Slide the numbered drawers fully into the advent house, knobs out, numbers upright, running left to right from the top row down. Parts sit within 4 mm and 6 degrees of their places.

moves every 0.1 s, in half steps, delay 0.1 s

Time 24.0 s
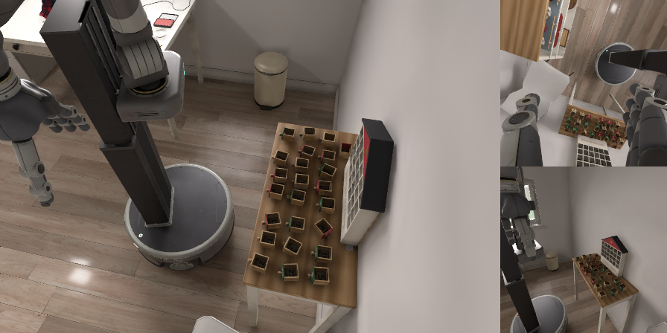C554 R400627349500600500491500600152t500408676i530590678m500590678r470590678e415556447

hold
Ri500503499r500503499
Ri500513494r500513494
Ri500520490r500520490
Ri500528483r500528483
Ri500522485r500522485
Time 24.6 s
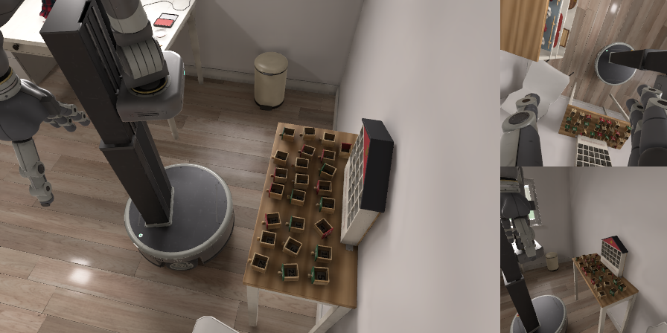C554 R400627349500600500491500600152t500408676i530605671m500590678r470605671e415556447

Ri500512490r500512490
Ri500506494r500506494
Ri500504496r500504496
Ri500503497r500503497
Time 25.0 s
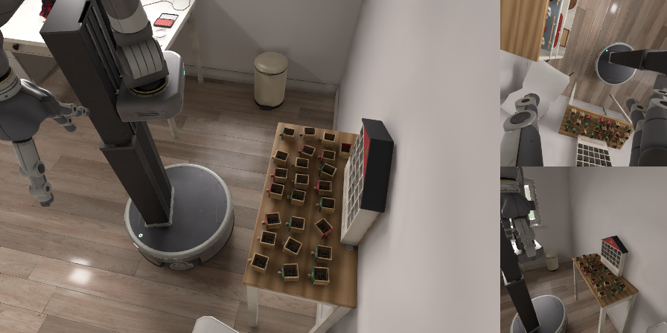C554 R400627349500600500491500600152t500407676i530619662m500590678r470619662e415556447

Ri500503497r500503497 B500500503
B500500509
Ri500506494r500506494 B500500519
B500500529
R503500501 B500500538
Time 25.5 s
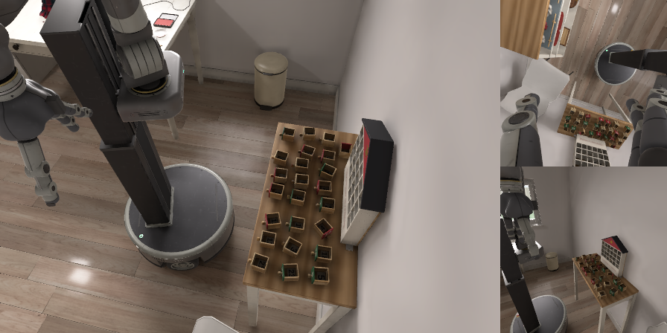C554 R403627349500600500488500599152t500407676i530618663m500590678r470618663e415556447

B500500545
B500500553
B500500559
B500500565
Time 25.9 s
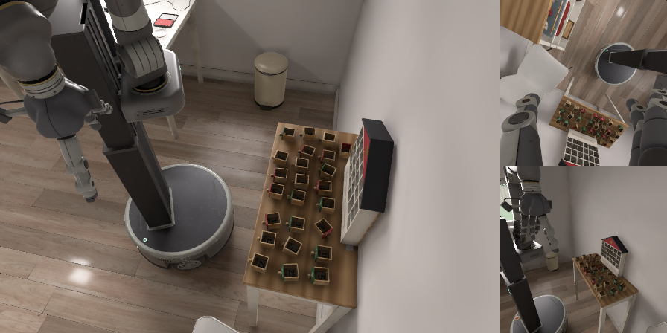C554 R419627351500600500475500597152t500407676i530619662m500590678r470619662e417556450

B500500570
B500500574
B500500577
B500500578
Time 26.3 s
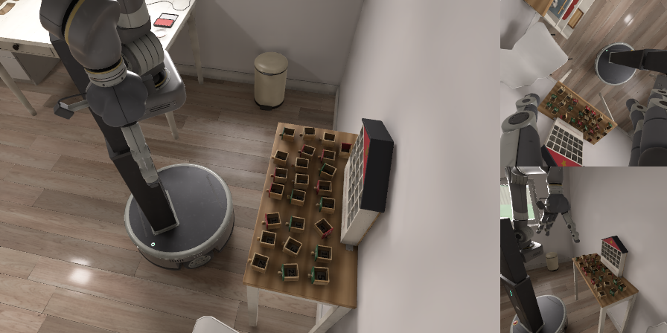C554 R443627359500600500455500589152t500407676i530619662m500590678r470619662e420556455

B500500579
B500500578
R502500502 B500500576
B500500573
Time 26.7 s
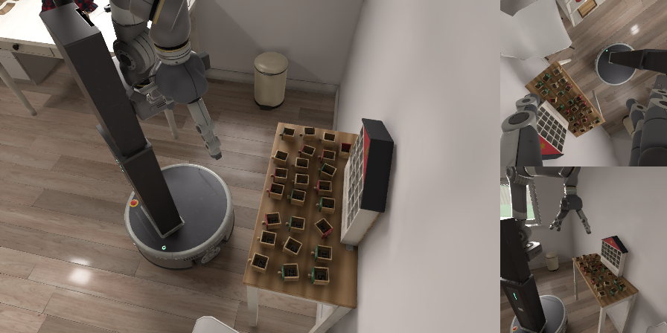C554 R467627374500600500434500575152t500407676i530619662m500590678r470619662e422556462

R500500500 B500500569
B500500564
B500500558
B500500551
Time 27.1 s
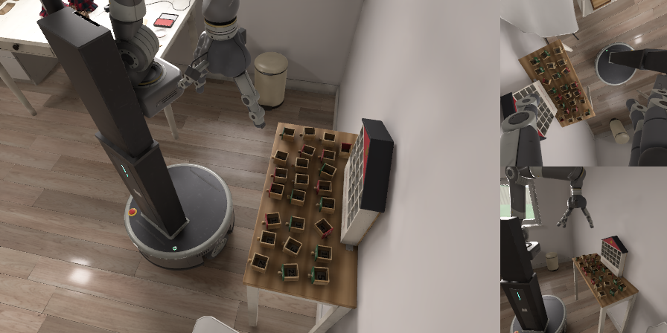C554 R485627392500600500419500559152t500407676i530619662m500590678r470619662e422556467

R498498499 B500500544
B500500536
R499500497 B500500527
B500500517
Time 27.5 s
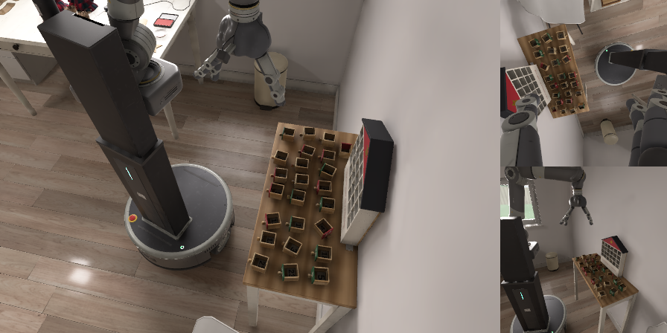C554 R495627405500600500412500547152t500407676i530619662m500590678r470619662e421556471

R499500497 B500500508
R498500499 B494500502
B481500500
B466500499
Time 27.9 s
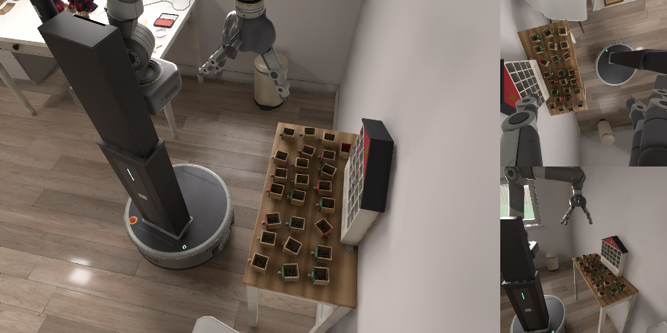C554 R496627408500600500410500544152t500407676i530619662m500590678r470619662e421556471

B455500499
B449500499
B452500500
B461500500
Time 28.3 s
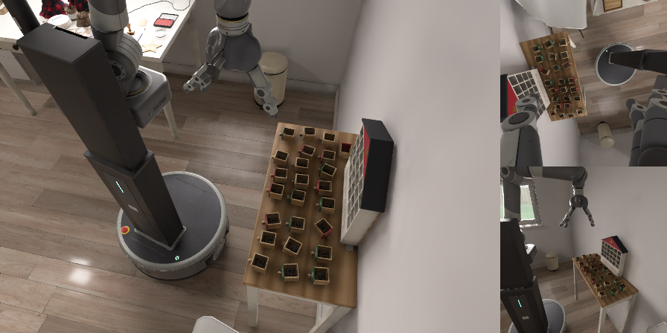C554 R488627391500600500410500545152t500407676i530619662m500590678r470619662e412556455

B474500500
hold
B500500496
B502500488
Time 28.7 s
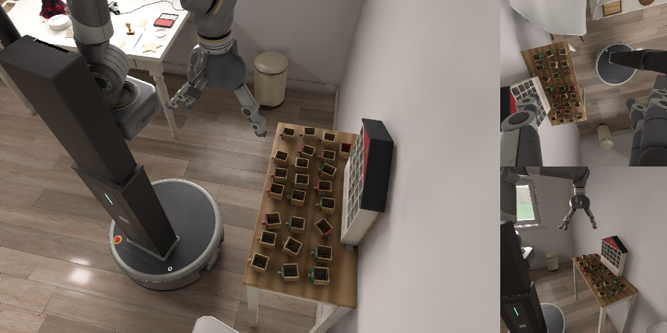C554 R482627379500600501410500545152t500407676i530619662m500590678r470619662e407556444

B500500480
B499500473
B500500466
B500500459
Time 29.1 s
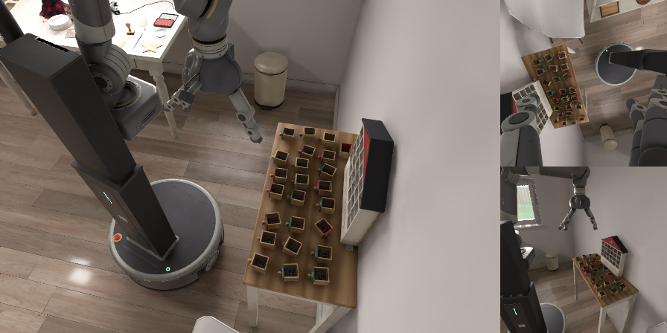C554 R479627374500600500413500549152t500407676i530619662m500590678r470619662e408556443

R500500500 B500500452
B500500446
B500500441
B500500436
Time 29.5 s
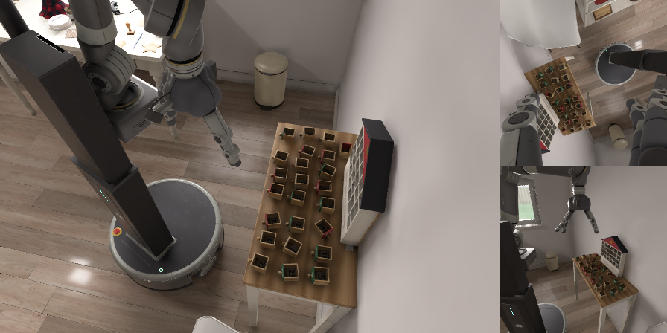C554 R469627361500600500421500562152t500407676i530619662m500590678r470619662e408556439

B500500432
B500500428
B500500425
B500500422
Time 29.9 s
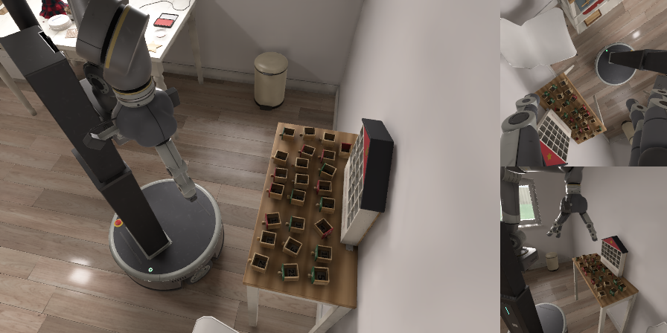C554 R451627344500600500436500577152t500407676i530619662m500590678r470619662e408556433

R498500500 B500500420
B500500420
B500500419
B500500419
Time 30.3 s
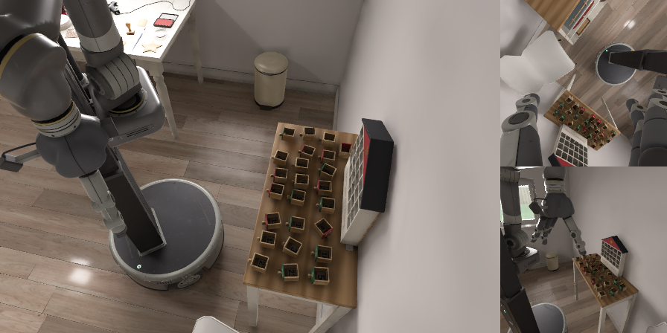C554 R426628330500600500457500590152t500407676i530619662m500590678r470619662e406556427

B500500420
B500500422
B500500424
B500500428
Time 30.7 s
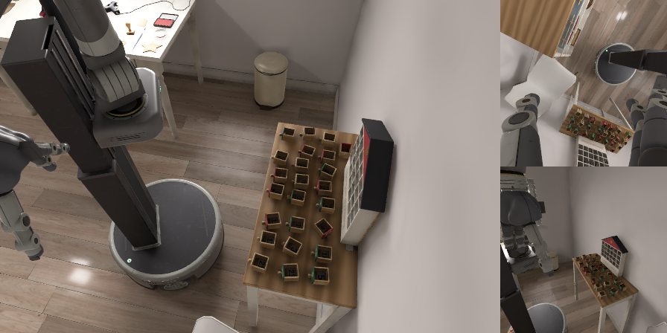C554 R398627322500600500480500598152t500407676i530619662m500590678r470619662e403556421

B500500432
B500500437
R502498499 B500500442
B500500447
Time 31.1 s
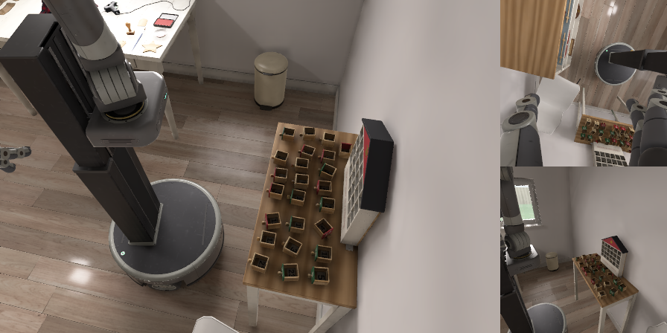C554 R373627322500600500502500600152t500407676i530619662m500590678r470619662e399556417

B500500453
B500500460
R501500501 B500500467
B500500474
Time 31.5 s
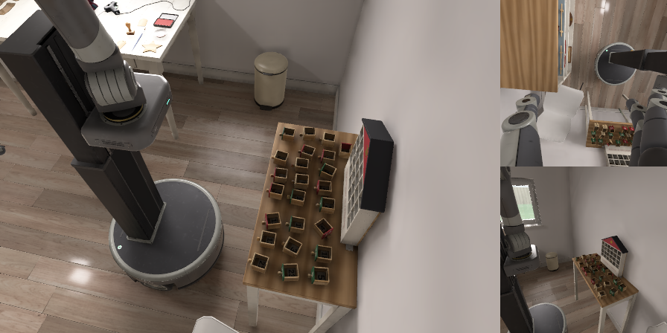C554 R356627324500600500516500599152t500407676i530619662m500590678r470619662e395556414

B500500481
B500500489
R501500498 B500500496
hold
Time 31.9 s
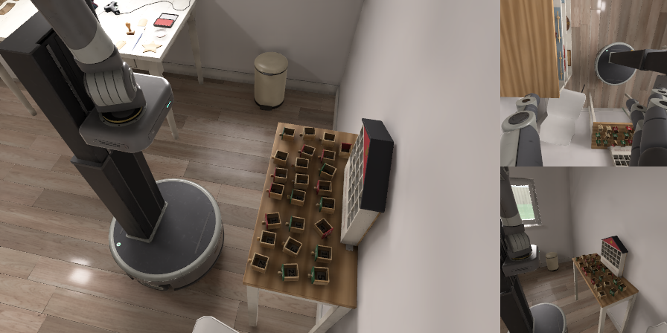C554 R349627326500600500523500597152t500407676i530619662m500590678r470619662e394556414

hold
hold
E503499
E522490
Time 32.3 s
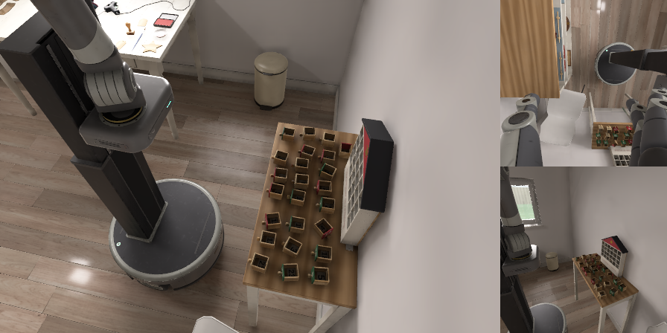C554 R349627326500600500523500597152t500407676i530619662m500590678r470619662e394556413

E551477
E581464
E597457
E593459
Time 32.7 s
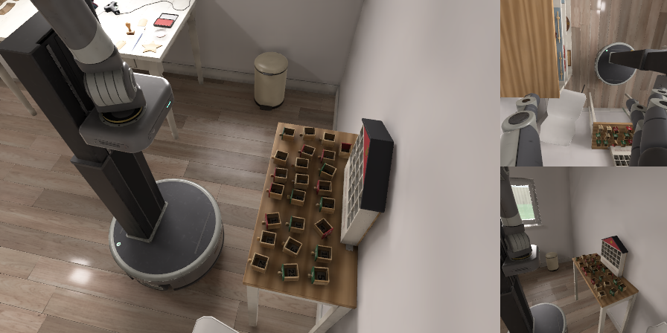C554 R349627326500600500523500597152t500407676i530619662m500590678r470619662e394556414

E568470
hold
hold
hold
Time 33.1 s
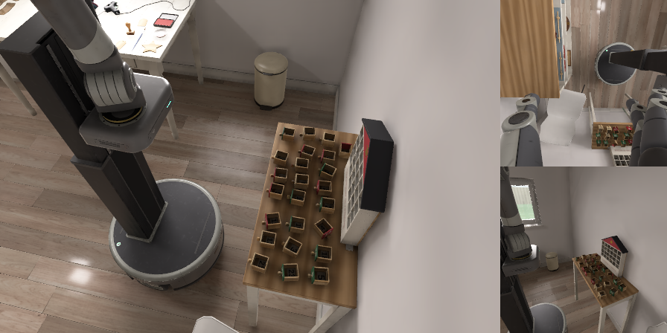C554 R349627326500600500523500597152t500407676i530619662m500590678r470619662e394556414

hold
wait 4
R506502498500498500500
R516504496502496499500
R525504493502494499500
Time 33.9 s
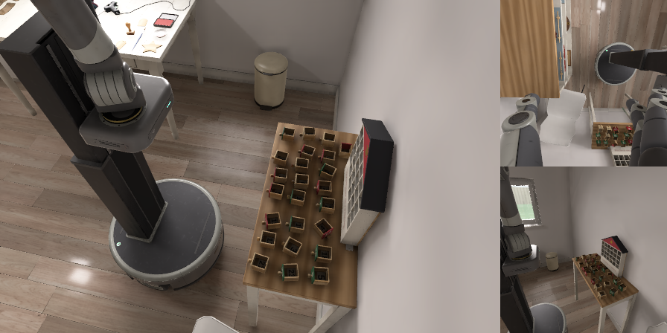C554 R350628325500600500522500598152t500407676i530619662m500590678r470619662e394556414

R535506492502490499500
R543510491504486499500
R554512489504484499500
R564514490504482499500
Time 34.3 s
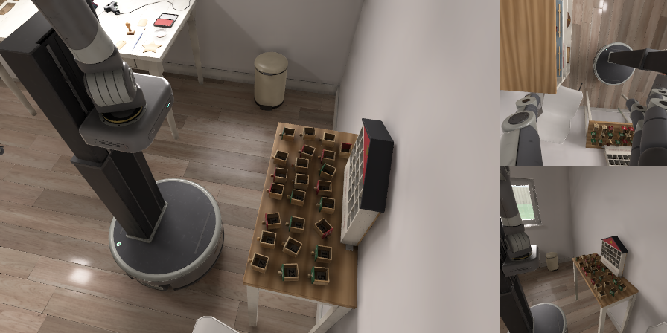C554 R357629324501600502514498599152t500407676i530619662m500590678r470619662e395556413

R573516491506480498500
R580516492506476498500
R592518495508474497500
R600520500508472497500e508500499
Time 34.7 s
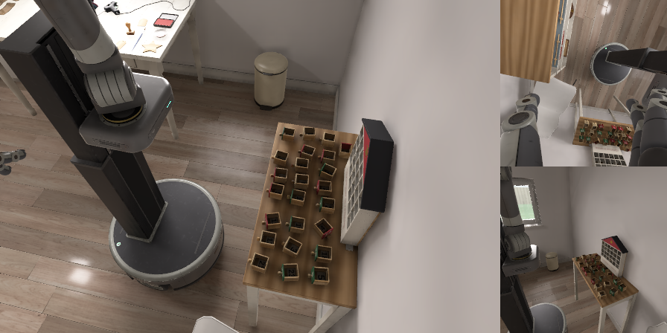C554 R373633322501600506498494600152t500407676i530619662m500590678r470619662e398556413

R606522506508468499500e506500500
R611522513508466499500
R618522521508464499500
R624524532510462499500
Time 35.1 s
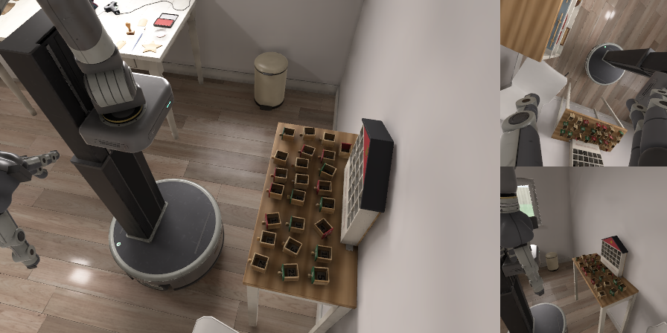C554 R397637323499599513474488596152t500407676i530619662m500590678r470619662e400556412

R626524542510460499500
R627524552511458500500
R626522561511456500500e514500503
R622524573511452500500e512500504
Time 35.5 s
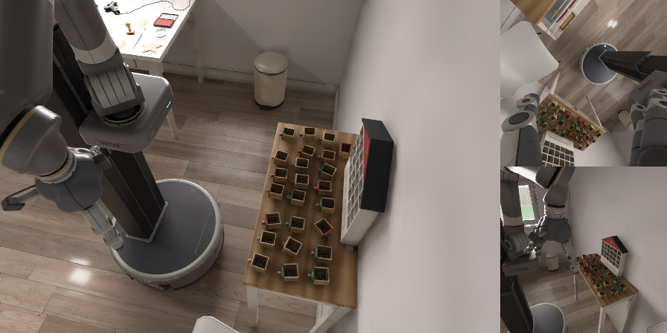C554 R425643332493598519446480582152t500407676i530619662m500590678r470619662e405556413

R614522580509448501500e517502507
R611520585509444501500e520502508
R606520589509440501500e521502505
R598520590508436499500e519500506
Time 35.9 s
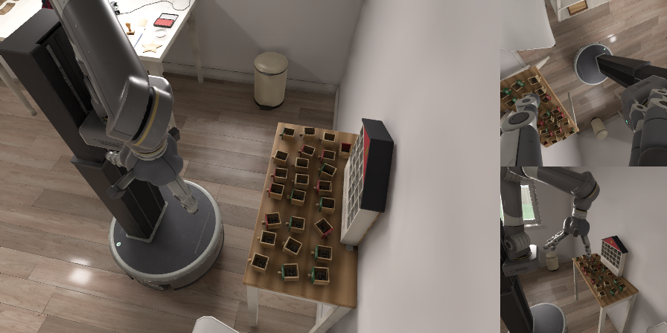C554 R451648350483596521419474552152t500407676i530619662m500590678r470619662e409557414

R589520595508432497500e519502506
R583518596508428497500e519502506
R578518593508422497500e521504505
R573520584509414497500e520504501
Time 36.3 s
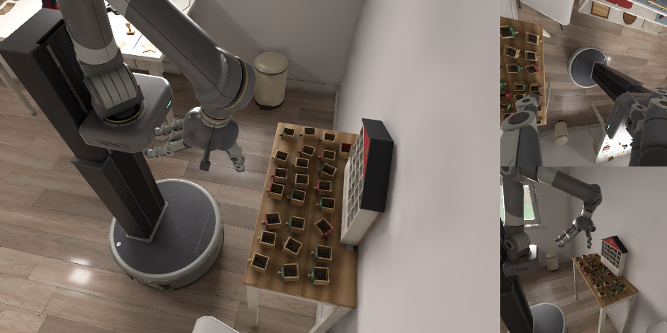C554 R471652371473595515404472502152t500407676i530619662m500590678r470619662e413557415

R568520576509408495500e520504497
R566516572511406494500e520504497
R565514574511404494500e520506497
R564514577511404494500e518506496
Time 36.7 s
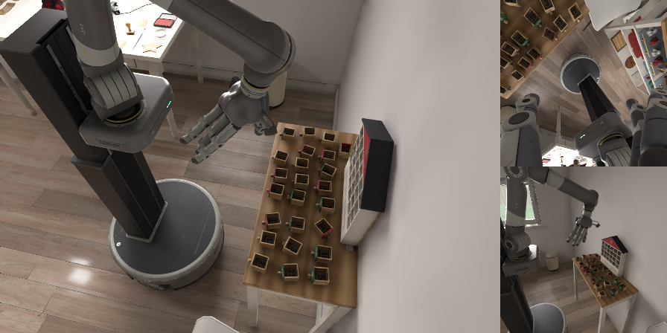C554 R487656389469595501426477437152t500407676i530619662m500590678r470619662e418558415

R561510582511404494500e516504496
R559506587509404495500e516504496
R555502595509406495500e514506497
R552498598509408495500i500503497r500503497e512506498
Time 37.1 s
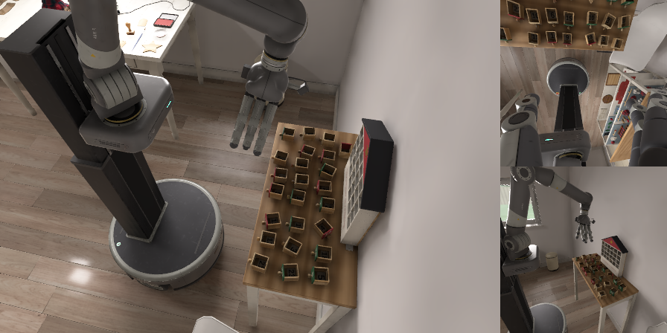C554 R501659407477597487491484402152t500407676i530619662m500590678r470619662e423560414

R546494598506408494500e512504498
R539494597504408494500i500506495r500506495e513504495
R532498588503410497500e514506491
R524506574497412499500e519510487
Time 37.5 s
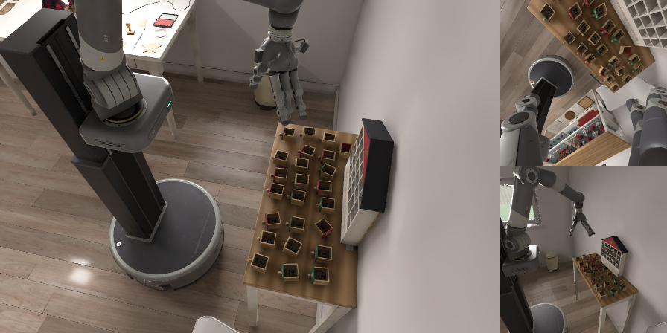C554 R512658429493598480559488420152t500407676i530618663m500590678r470618663e427561413

R519510559494414500500e519512482
R516512550489418500500e520514478
R516510545487420498500e521516475
R518508545487422498500e523518475
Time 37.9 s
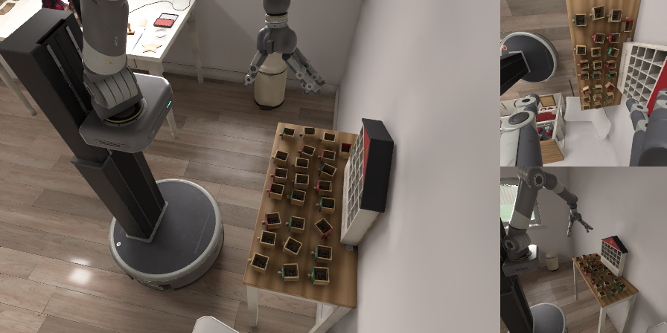C554 R517659443508597475596486475152t500407676i530624657m500590678r470624657e432564409

R518504545486426497500e521518475
R517500547485428495500e519516476
R517494547487432494500e520516478
R515490548487436494500e518518479
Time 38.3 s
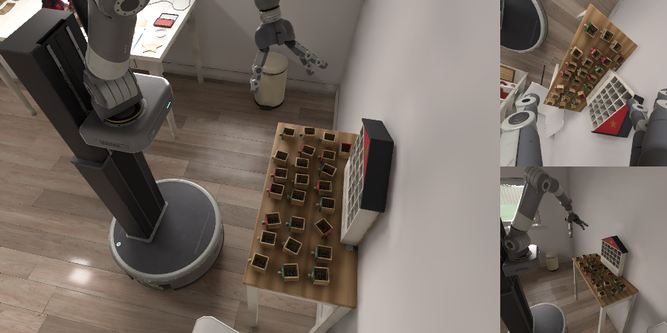C554 R521660453526593474592484535152t500407676i530624657m500590678r470625657e437568404

R512488547487442492500e517518481
R512484547488446490500e515516482
R512482545487450488500e515516482
R510482539487454488500e515516482
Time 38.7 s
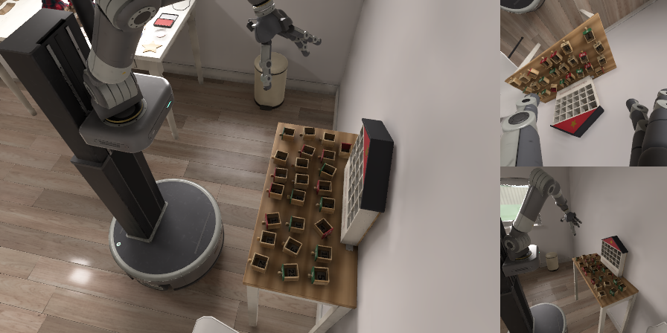C554 R525657464542589481565486575152t500407676i530624657m500590678r470625657e440572400

R508482535488460490500e512514485
R505482532490464489500e510514488
R504484530490468489500e510512486
R504486524490474491500e509512488
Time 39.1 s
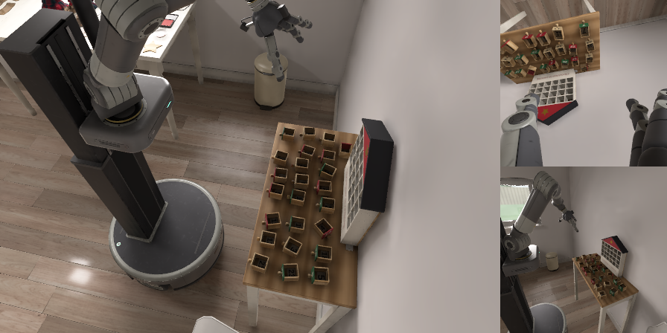C554 R527653473555583488536490593152t500407676i530624657m500590678r470625657e443575396

R503486520493478492500e507510491
R502488516493482492500e506508492
R502490512495486493500e504506494
R501492510496490495500e502504495
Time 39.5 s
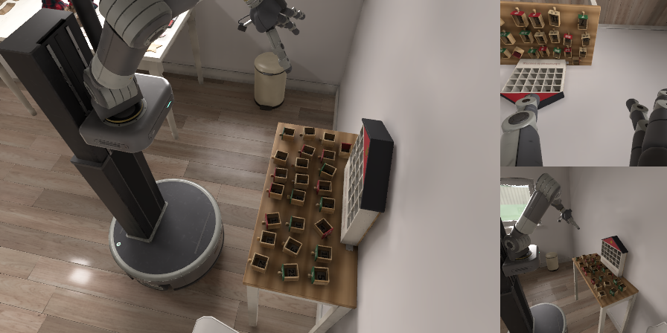C554 R528650478562578493518494598152t500407676i530624657m500590678r470625657e445577394

hold
R499498503499498498500
R500498500500498500500
hold
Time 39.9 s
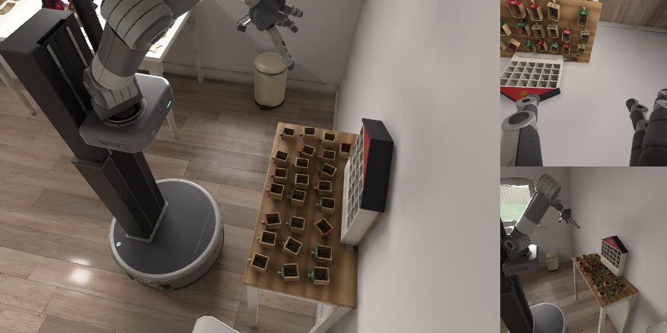C554 R528649479564576495513496599152t500407676i530624657m500590678r470625657e445578394

hold
R501502502t500501500m500499500
R499506503t500509500m500491500
R498508505t500512500m500488500
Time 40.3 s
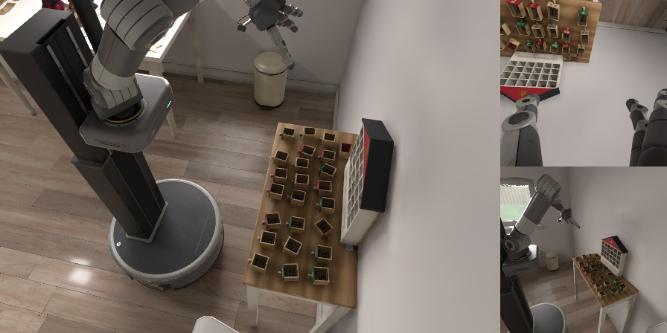C554 R528649479564577495512496599152t500408676i530624657m500590678r470625657e445578393

R498510505t500511499m500489499
R498510505500502500500t500509499m500490499
Rt500507500m500489500
R500502500t500507500m500488500
